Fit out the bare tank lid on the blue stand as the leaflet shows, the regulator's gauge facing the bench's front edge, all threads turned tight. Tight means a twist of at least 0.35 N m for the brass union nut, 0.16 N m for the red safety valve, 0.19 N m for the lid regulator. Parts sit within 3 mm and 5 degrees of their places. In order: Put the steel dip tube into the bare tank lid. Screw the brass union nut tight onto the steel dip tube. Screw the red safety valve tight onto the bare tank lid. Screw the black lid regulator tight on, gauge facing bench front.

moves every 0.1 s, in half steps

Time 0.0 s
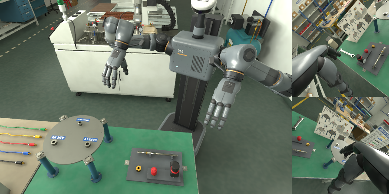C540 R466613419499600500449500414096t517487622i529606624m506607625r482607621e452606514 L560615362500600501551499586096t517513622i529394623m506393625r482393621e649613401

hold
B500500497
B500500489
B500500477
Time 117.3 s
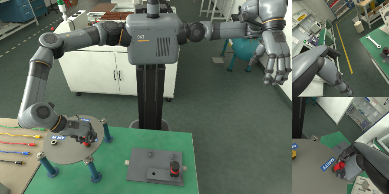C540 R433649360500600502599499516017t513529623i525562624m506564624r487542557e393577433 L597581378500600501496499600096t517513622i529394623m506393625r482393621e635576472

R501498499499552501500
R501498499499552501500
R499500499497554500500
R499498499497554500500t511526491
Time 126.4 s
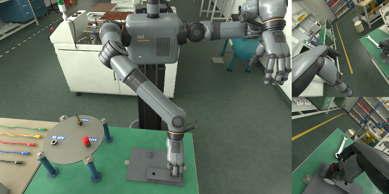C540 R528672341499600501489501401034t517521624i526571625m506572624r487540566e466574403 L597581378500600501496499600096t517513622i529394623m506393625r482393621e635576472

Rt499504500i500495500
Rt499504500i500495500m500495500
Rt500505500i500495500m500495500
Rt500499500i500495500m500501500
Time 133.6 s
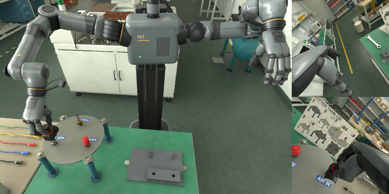C540 R397632362499600502489501401023t517527623i525564624m506567624r486543557e384559469 L597581378500600501496499600096t517513622i529394623m506393625r482393621e635576472

R500488500
R501484499
R501488501
hold
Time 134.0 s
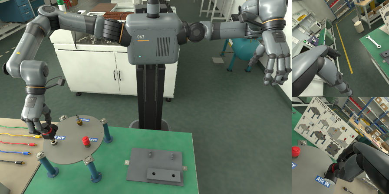C540 R397630362499600502489501401023t517527623i525564624m506567624r486543557e384559470 L597581378500600501496499600096t517513622i529394623m506393625r482393621e635576472

R500498500
hold
hold
hold
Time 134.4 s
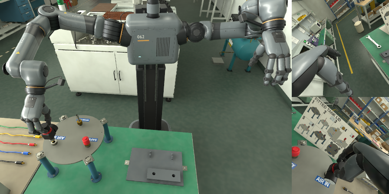C540 R397630362499600502489502401023t517527623i525564624m506567624r486543557e384559470 L597581378500600501496499600096t517513622i529394623m506393625r482393621e635576472

R501502501501502501500
R500508500
R500510500
R500510500501500499500
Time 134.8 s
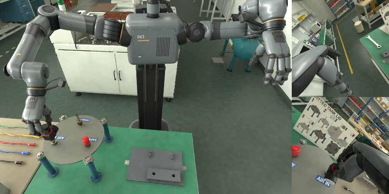C540 R397632362499600502488502401023t517527623i525564624m506567624r486543557e384558469 L597581378500600501496499600096t517513622i529394623m506393625r482393621e635576472

R500510500
R500506500
R501502501
hold
hold
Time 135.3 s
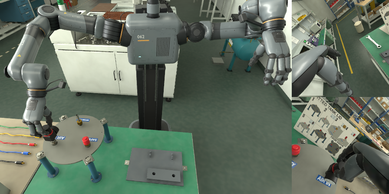C540 R397633362499600503488503401023t517526624i525564624m506567624r486543557e384558468 L597581378500600501496499600096t517513622i529394623m506393625r482393621e635576472

R500502500500530500500
R501502499500562500500
R500500497500576500500
R500500497499588501500
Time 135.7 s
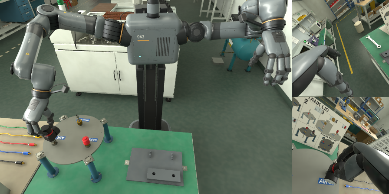C540 R397633361500600502453502412022t516527623i525564624m506567624r486543557e385557464 L597581378500600501496499600096t517513622i529394623m506393625r482393621e635576472

R499500499499598501500
R497500497499604501500
R497500497500608503500
R496500499501608501500
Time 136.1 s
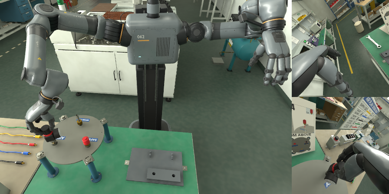C540 R396633361500600500405500470022t516527623i525564624m506567624r486543557e391553447 L597581378500600501496499600096t517513622i529394623m506393625r482393621e635576472

R497500500501608501500e550498408
R496500502501608501500
R496500502501608501500
R497500503501608501500
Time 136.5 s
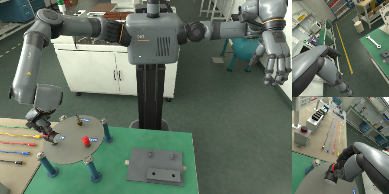C540 R395633361499600500413499549022t516527623i525564624m506567624r486543557e401555430 L597581378500600501496499600096t517513622i529394623m506393625r482393621e635576472

R497500503500606500500
R499500504500606500500
R499500504500606500500
R500500506500606500500
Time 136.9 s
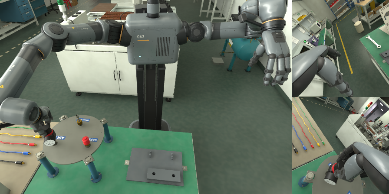C540 R395633362499600501476499597022t517527623i525564624m506567624r486543557e406565421 L597581378500600501496499600096t517513622i529394623m506393625r482393621e635576472

R500500506500606500500 L501500501
R502500504500604500500
R503500506500604500500e477522516
R503500506500606500500
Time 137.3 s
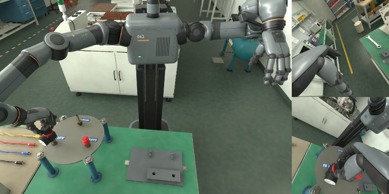C540 R395634363500600501554499584023t517527624i525564624m506567624r486543557e404573421 L597581378500600501496499600096t517513622i529394623m506393625r482393621e635576472

R503500503500606500500
R503500503500606500500
R504500501500606500500
R504500501499608499500
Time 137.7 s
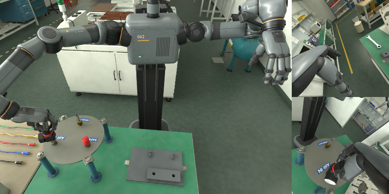C540 R396634363499600502598500520022t517527623i525564624m506567624r486543557e392570436 L597581378500600501496499600096t517513622i529394623m506393625r482393621e635576472

R506500500499608499500
R504500498497606500500
R504500498497604500500
R503500497499602501500
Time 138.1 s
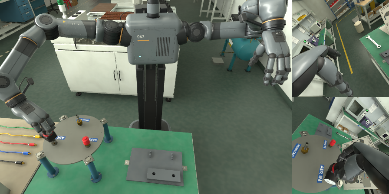C540 R397634363500600502582501443022t517527624i525564624m506567624r486543557e384564457 L597581378500600501496499600096t517513622i529394623m506393625r482393621e635576472

R503500497499596501500
R503498497497564500500
R500498500497524497500 L499500499
R500498500499504499500
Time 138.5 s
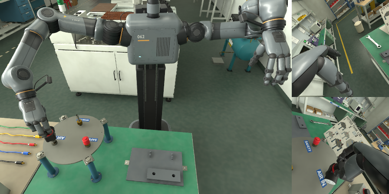C540 R398634363501600501546501411022t517527623i525564624m506567624r486543557e383561466 L597581378500600501496499600096t517513622i529394623m506393625r482393621e635576472

L499500499
R500498500
Rt503523493i499489497m500487495
Rt501510498i500496499m500495498
R499500499500498500500t500499500i500501500m500501500 L501500501
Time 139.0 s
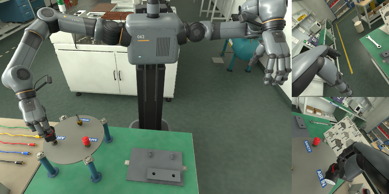C540 R398634363500600501546501411024t517526624i525565625m506568625r486543557e383561466 L597581378500600501496499600096t517513622i529394623m506393625r482393621e635575472

R499500499500496500500t500499500
R499500499500492500500t500499500i500501500m500502500
R497500500500462500500t500499500i500502500m500502500
R496500502500426500500t499496500i500505500m500504500e505510450
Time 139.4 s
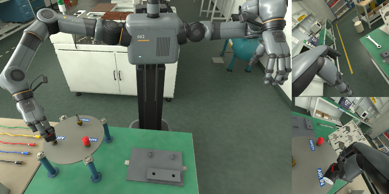C540 R397634363500600502564501423029t517524624i525568625m506570625r486543557e383561464 L597581378500600501496499600096t517513622i529394623m506393625r482393621e635576472

R497502500500404500500t499492500i501510500m500507500r500499505
R499500499500398500500t500493500m500507500
R499502501500396500500t500496500i500504500m500503500r500499505
R500502500500394500500r500499505
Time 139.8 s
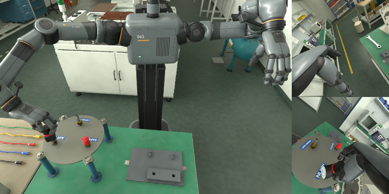C540 R396634363500600500599500490043t517517624i526576625m506577625r487541562e387567447 L597581378500600501496499600096t517513622i529394623m506393625r482393621e635576472

R500502500501394501500t500501500r500499505
R497502500503396503500
R497500500503396503500
R500500500501394501500
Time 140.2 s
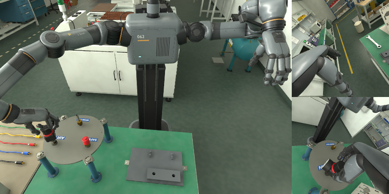C540 R395634362501600500577499564042t517518624i526576625m506576625r487540566e398573427 L597581378500600501496499600096t517513622i529394623m506393625r482393621e635576472

R500500500501394501500e553496446
R499500499502396504500
R499500499502396504500
R500500500502394504500
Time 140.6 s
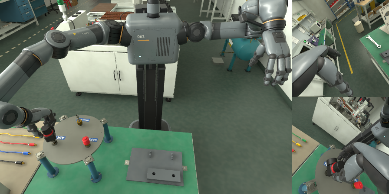C540 R395634362500600501508499600042t517518624i526576625m506576625r487540566e406570419 L597581378500600501496499600096t517513622i529394623m506393625r482393621e635576472

R499500499500394503500e500446511
R499500499501394501500
R500500500501396501500
R500500500499396501500
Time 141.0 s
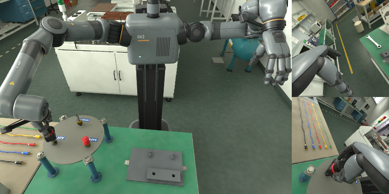C540 R395633362500600501434499575042t517518624i526576625m506576625r487540566e405559424 L597581378500600501496499600096t517513622i529394623m506393625r482393621e635576472

R501498499499396501500
R503498500500396500500
R503500500500396500500
R503500500500396500500e459484574
